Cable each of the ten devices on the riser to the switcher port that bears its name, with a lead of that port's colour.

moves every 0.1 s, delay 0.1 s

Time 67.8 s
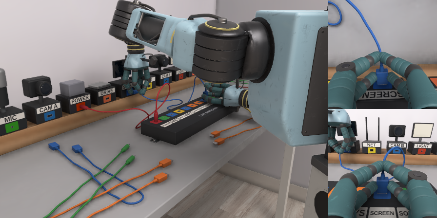C519 R539574518421498562562497579000t519497630i519506632m481514631r481486631e651544481 L476575516502600497436499423000t518501630i519492632m481485631r481514631e480513443

L493503505
R498510502 L493503504
R498509502 L495502503
R498508502 L497502501e498494497
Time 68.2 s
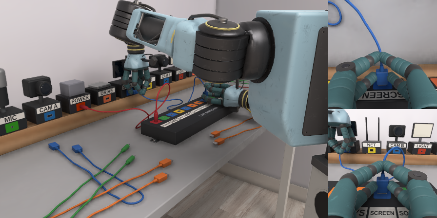C519 R539574518421497562562497579000t519497630i519506632m481515631r481486631e651544481 L476575516502600497436499423000t518501630i519492632m481485631r481514631e480513443

R499505501 L498501501
R499502500498500498500
hold
hold
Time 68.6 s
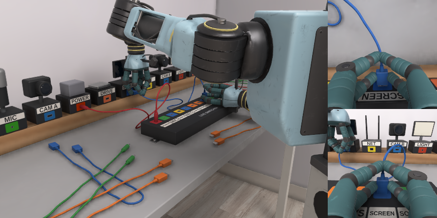C519 R539575518421499562562497579000t519497630i519506632m481514631r481486631e651544482 L476575516501600498437499423000t518501630i519492632m481485631r481514631e479512442

L497500501
hold
hold
L495499503
L494498504
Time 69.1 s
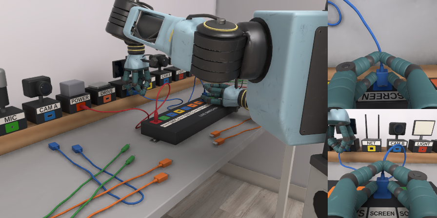C519 R539575518421500562562497579000t519497630i519506632m481515631r481486631e651543482 L476575516501600497437499423000t518501630i519492632m481485631r481514631e479511442

L492498505
L491498506
R500500500 L491500506
L493501504
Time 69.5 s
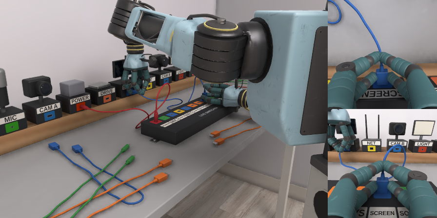C519 R539575518421500562562497579000t519497630i519506632m481515631r481486631e651543482 L475575517502600497437499423000t518501630i519492632m481485631r481514631e480512443

L494502504m500545463
L494504504
hold
L495502503
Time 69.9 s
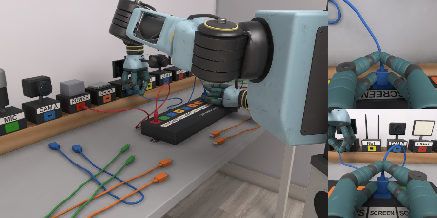C519 R539575518421500562562497579000t519497630i519506632m481514631r481486631e651543482 L475576517502600497437499423000t518501630i519492632m481485630r481514631e480512443

L498501501
L500500499
L501500498
hold
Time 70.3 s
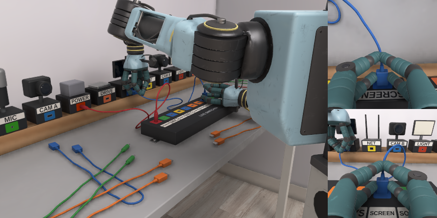C519 R539575518421500562562497579000t519497630i519506632m481514631r481486631e651543482 L476576517501600498437499423000t518501630i519492632m481485631r481514631e479512442

hold
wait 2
Rt500531476i500455456m500454462r500546463 Li500546456m500545464r500455463
R501499499t500521485i500465471m500463475r500537475 Lt500480485i500536471m500536476r500464476
Rt500499497i500492492m500486493r500514493 Lt500503497i500510492m500513494r500487494
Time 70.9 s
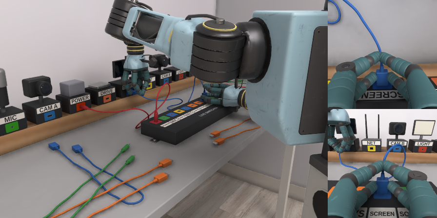C519 R539575518421500562562497579000t519497630i519506632m481515631r481486631e651543482 L476576517501600498437499423000t518501630i519492632m481485631r481514631e479511442

Rt500482501i500514499m500506500r500494500 L501499499t500520501i500488499m500494500r500506500
R504499497t500482501i500519500m500509500r500491500 L501496499t500522501i500484500m500491500r500509500
R507499494i500517502m500509500r500491501 L501491499t500516502i500483502m500491501r500509501
R512499490i500509501m500506500 L501484499i500491501m500495501
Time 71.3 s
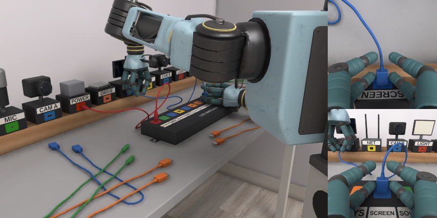C519 R539575518421500562562497579021t519481631i519518630m481521631r481480631e652543482 L476575517501600498437499423022t518520631i519482631m481479631r481520631e479511442

R516498486m500502500r500498500 L501478499r500502500
R521495483m500499500e519495497 L502468498m500501500
R523490482m500499500r500501500e521491497 L503462497m500501500r500499500
R518482486497500501500 L504463497
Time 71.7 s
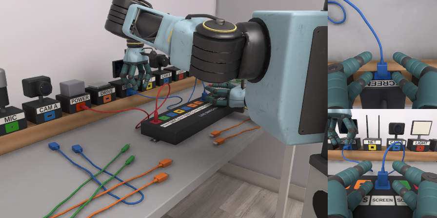C519 R544574514421500562562497579029t519477631i519523631m481524631r481476631e656543481 L476568517501600498437499423030t518523631i519477631m481476631r481524631e479509441

R511474492491500503500 L503469497
R505469497480501506500 L502473498500501500500
R502466499468502509500 L502473499500503500500
R501464499457505512500 L506470499500506500500
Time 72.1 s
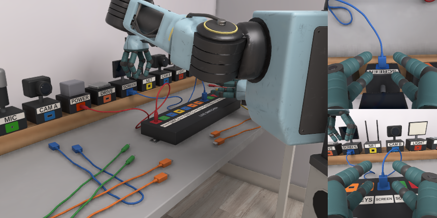C519 R548566512422507562562514577029t519477631i519523631m481523631r481477631e663536481 L476557516501600498436499423030t518523631i519477631m481477631r481523631e480504441

R502464499451507513500 L511467499500508500500
R503465498448511514500 L516467498500510500500e511485503
R503467498447514514500 L520468499501511500500
R503469498446517513500 L525471499501512500500
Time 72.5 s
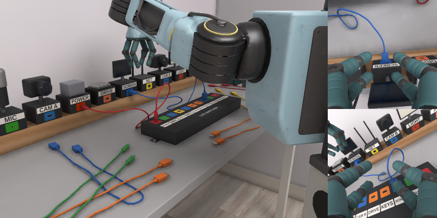C519 R548557512424526560563554556029t519477631i519523631m481523631r481477631e665528481 L479548517501600498430499429030t518523631i519477631m481477631r481523631e481502441

R504469499447520513500 L528473499501513500500
R505469499448524512500 L531476499500513500500
R507469499449526511500 L533479499500512500500
R508468499452528509500 L533481499500511500500
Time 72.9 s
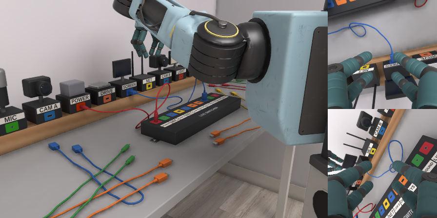C519 R549547512432548555559581503029t519477631i519523631m481523631r481477631e664519482 L488540517501600499421500439030t518523631i519477631m481477631r481523631e484497441

R510467500455529508500 L532483499500509500500
R511467500464525505500 L530485499500507500500
R512469500473519504500 L525488499
R509478499484512502500 L518492498
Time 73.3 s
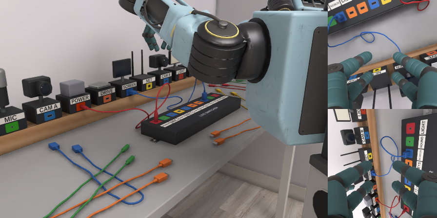C519 R553537512443568546544572447029t519477631i519523631m481523631r481477631e660511482 L498535517500600499415500447030t518523631i519477631m481477631r481523631e488494443

R506487499
hold
hold
hold
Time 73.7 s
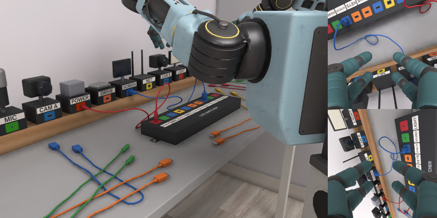C519 R555534512445571544540569439029t519477631i519523631m481523631r481477631e660509482 L501534517501600499415500448030t518523631i519477631m481477631r481523631e489494443

hold
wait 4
L500500499 B503498500
B510494500
B521488499
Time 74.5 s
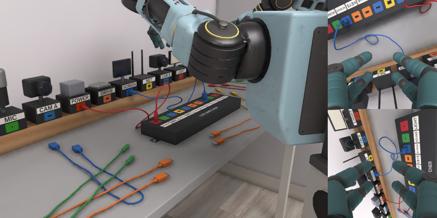C519 R555533513445571544540569440029t519477631i519523631m481523631r481477631e661509483 L501533518501600499415500448030t518523631i519477631m481477631r481523631e489494445

B532482499
B541476499
B547472499
B551470498
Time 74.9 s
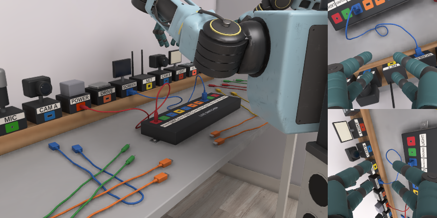C519 R560534529445571544540569439029t519477631i519523631m481523631r481477631e664509495 L506534533501600499415500448030t518523631i519477631m481477631r481523631e494494457

L501498497 B552470498
B549472499
B544475499
B537479499
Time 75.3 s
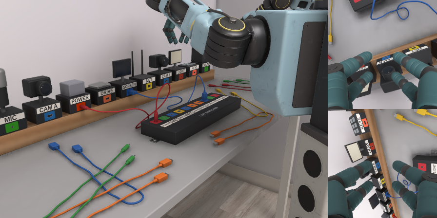C519 R568534552445571544540569439029t519477631i519523631m481523631r481477631e672509518 L514534557500600499414500448030t518523631i519477631m481477631r481523631e501494480

B528483499
B517490499
hold
hold
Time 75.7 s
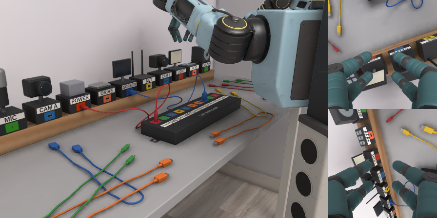C519 R573534564445571544539569439029t519477631i519523631m481523631r481477631e677509532 L519534569500600498414499449030t518523631i519477631m481477631r481523631e505494494

hold
hold
hold
hold
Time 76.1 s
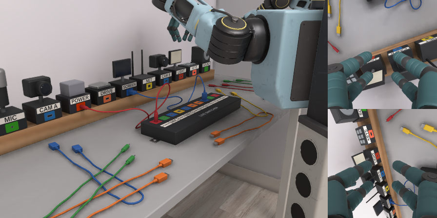C519 R572533563445571544539569439029t519477631i519523631m481523631r481477631e677509531 L518534568501600499414500449030t518523631i519477631m481477631r481523631e505494494

hold
hold
hold
hold
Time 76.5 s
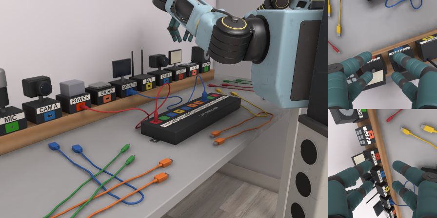C519 R572534563445571544539569439029t519477631i519523631m481523631r481477631e677509531 L518534568501600499414500449030t518523631i519477631m481477631r481523631e505494494

hold
R502510499497502500500t500501500i500498500m500498500r500503500 L506504501t500498499i500502499m500503499r500497499
R503521500493506501500t500506498i500490497m500490497r500511497 L513509504t500494499i500509498m500509498r500491498
R504531500484515502500t500503500i500495499m500495499r500506499 L521515508500502500500t500497499i500504499m500505499r500495499
R505535501475525502500t500499501i500501501m500501501r500498501 L528520512500505500500t500494498i500510497m500510497r500490497
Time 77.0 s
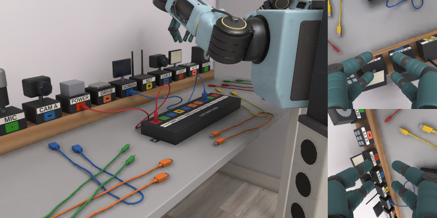C519 R572536563446572544538567437025t519479630i519520630m481521630r481480631e677510532 L519535568501600499414500449026t518521631i519479630m481480631r481520631e506494495

R504536501468534502500r500495501 L532524514501508500500t500502501i500496501m500496501r500504501
R504535502465541501500i500504501 L535527514501511500500
R503533501464546500500 L536528514501512500500i500494502
R503532501465548498500e471503506 L535530514501514500500
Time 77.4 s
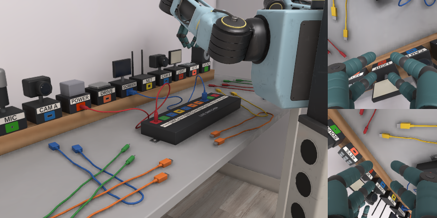C519 R574547564456582536512545412026t519478631i519521631m481521631r481479631e673514533 L528542573500600499411500455023t518520631i519481630m481482630r481518630e511498499

R503531501468550496500e469502505 L534532514501514500500
R503531501470552494500 L532533513501514500500
R503531501473553492500 L529534511501512500500
R503532501476554490500 L524534510501511500500
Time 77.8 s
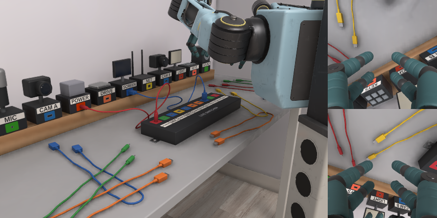C519 R575558564474594521463511408027t519478631i519522631m481521631r481479631e663515535 L539552578500600499405500468026t518521631i519479631m481479631r481521631e518503504

R504535501479552489500 L519531507501508500500e517515509
R504536501483548488500 L513527504501506500500e512512507
R504533501488536490500 L509521502
R504528500493524493500 L506516501
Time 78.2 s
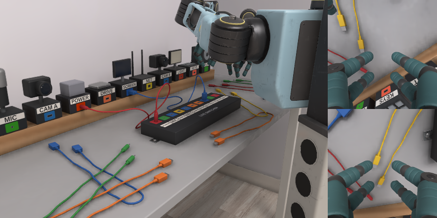C519 R576569565493600506419498441027t519478631i519522631m481521631r481479631e652518536 L546562581500600500402500478026t518521631i519479631m481479631r481521631e523507507

R504519500497513496500 L503510500
hold
hold
hold
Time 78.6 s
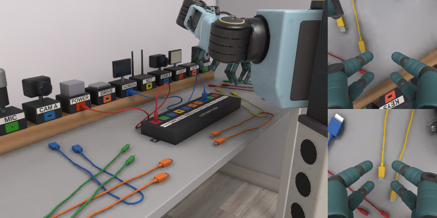C519 R578576565500600500409500459027t519478631i519522631m481521631r481479631e649521536 L547566581500600500402500479026t518521631i519479631m481479631r481521631e524509508

hold
R500512499500503500500
R500524500500506500500
R500533500500506500500
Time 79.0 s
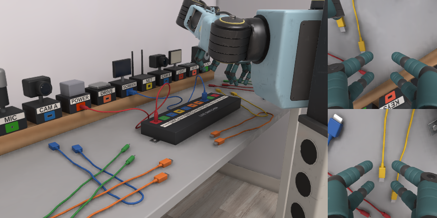C519 R578578565500600500408500461027t519478631i519522631m481521631r481479631e648522536 L547566581500600500402500479026t518521631i519479631m481479631r481521631e524509508

R500534500500505500500
R500528499e497511499
R500521498
R500513498
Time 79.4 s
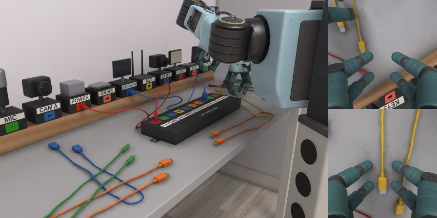C519 R577589565500600500406500466027t519478631i519522631m481521631r481479631e648527535 L547566581500600500402500479026t518521631i519479631m481479631r481521631e524509508

hold
hold
Rm500501500
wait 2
R501501499t500505500i500495500m500495500r500505500
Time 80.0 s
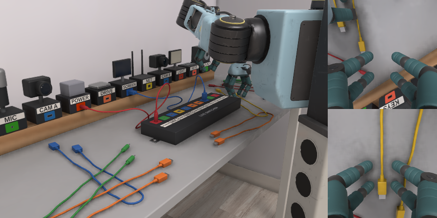C519 R577590565500600500406500466027t519478631i519522631m481521631r481479631e647527535 L547566581500600500402500479026t518521631i519479631m481479631r481521631e524509508

hold
Rt500506500i500495500
Rt500506500i500495500m500495500r500505500
Rt500506500i500495500m500495500
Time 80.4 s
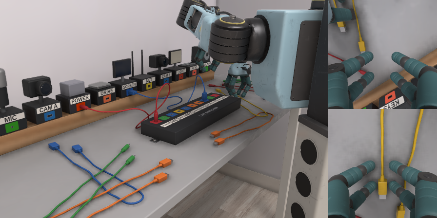C519 R577590565500600500406500466018t519482631i519517631m481517631r481483631e648527535 L547566581500600500402500479026t518521631i519479631m481479631r481521631e524509508

R500501499t500506500i500495500m500495500r500505500
Rt500506500i500495500m500495500r500505500
Rt500506500i500495500m500500499r500499500
Rt500506500i500495500
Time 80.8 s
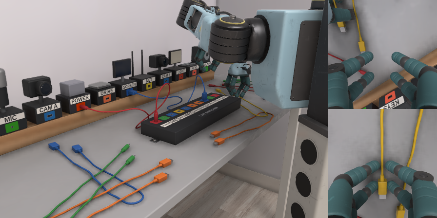C519 R577590565500600500406500466005t519490631i519511631m481514632r481486632e648527535 L547566581500600500402500479026t518521631i519479631m481479631r481521631e524509508

Rt500505500i500495500m500501500
R500497499t500506500i500495500
R501492498t500507499i500494499 L502501498
R506483492i500493499r500501500 L509506497
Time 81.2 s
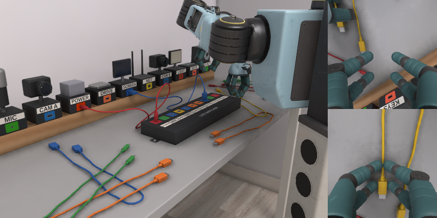C519 R578590565500600500406500466000t519493633i519509632m481516631r481485631e648527535 L547566581500600500402500479026t518521631i519479631m481479631r481521631e524509508

R513474483t500510495i500487494m500490496r500510496 L519512494
R526472468t500523486i500468480m500470484r500530484 L529519491
R535474457t500533475i500455461m500458468r500542468 L536523490
R537481456t500536472i500452454m500463467r500537468e546491499 L534523491
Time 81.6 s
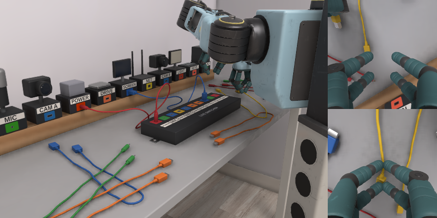C519 R583582558500600500406500466000t519497631i519507632m481505628r481496627e657524536 L554571580500600500402500479026t518521631i519479631m481479631r481521631e525511509

R533487462e537493497 L529519492
R521492474t499533474e524494497 L518512494
Ri500454455
R504499493 L503503498
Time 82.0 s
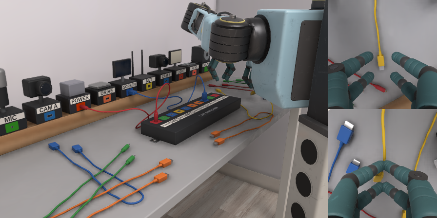C519 R591579549500600501406500466000t519498630i519507632m481505628r481496627e666522535 L561576578499600500402499479026t518521631i519479631m481479631r481521631e527513509

hold
hold
hold
hold
R500499499
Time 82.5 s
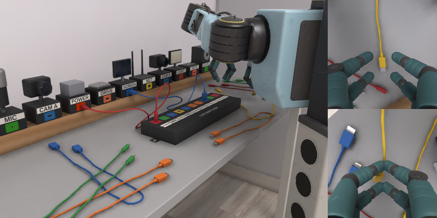C519 R592579548500600500406500466000t519498630i519507632m481505628r481496627e667522535 L562577578500600500402500479026t518521631i519479631m481479631r481521631e528513509

L499499498
R499499499
hold
hold
hold
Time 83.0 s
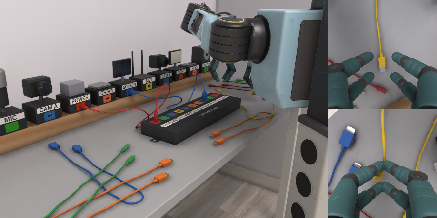C519 R592579548500600500406500466000t519498630i519507632m481505628r481496627e667521535 L562577578500600500402500479026t518521631i519479631m481479631r481521631e527513509

R497514501
R494527502
R493533503
R494529502
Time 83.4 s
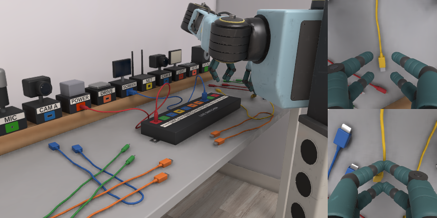C519 R591584548500600500406500466000t519498630i519507632m481505628r481496627e666523535 L562577578500600500402500479026t518521631i519479631m481479631r481521631e527513509

R496518501
hold
Rr500534470
hold
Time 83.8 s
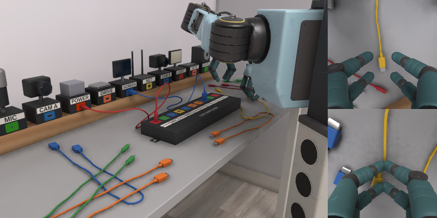C519 R589588549500600500406500466000t519498630i519507632m481505628r481497627e664526535 L562576578500600500402500479026t518521631i519479631m481479631r481521631e527513509

hold
Rt500530477i500456459m500465471r500532473
Rt500515489i500470478m500478486r500519488
Rt500493498i500498495m500502499r500495501
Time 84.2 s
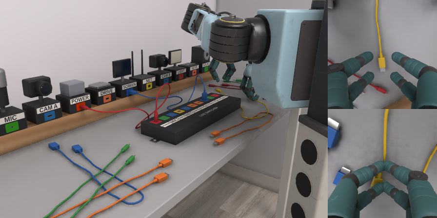C519 R589588549500600501406500466000t519498630i519507632m481506628r481497626e664526535 L562577578500600500402500479026t518521631i519479631m481479631r481521631e528513509

Rt500481501i500514499m500515503r500482505
Ri500516501m500514503r500481506
Rr500479507
Rr500478506
